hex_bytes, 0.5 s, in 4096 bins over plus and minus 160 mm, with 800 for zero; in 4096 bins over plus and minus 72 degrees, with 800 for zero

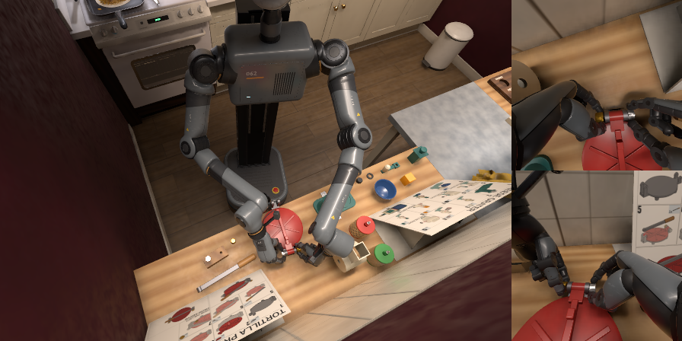R 132 1030 179, 56 82 6, 3 5 -100, 5, tips 17 33 123, 25 65 126, 6 43 73, -13 40 66. L 205 1032 193, -59 67 45, -42 -73 53, 7, tips 17 -30 124, 25 -64 126, 6 -43 75, -13 -40 67. Base. Camera 1070, 3 89 45, 100 -4 0

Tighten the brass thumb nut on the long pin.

800800800800800800FFF81489F7CD7F87317B78008007D88058007D8800800800800800800FFF80C7587CE7EC8C47BD8008007D88018027D2800800800
